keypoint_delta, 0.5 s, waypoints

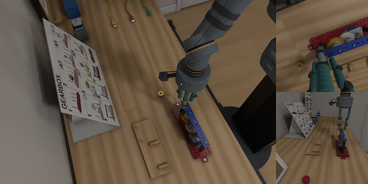R 139 754 385, 0 100 -1, 66 0 -75, 35. Base. Camera 868, -4 87 49, 100 5 0

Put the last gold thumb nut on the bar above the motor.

R490472510490500489510500511 B500500500
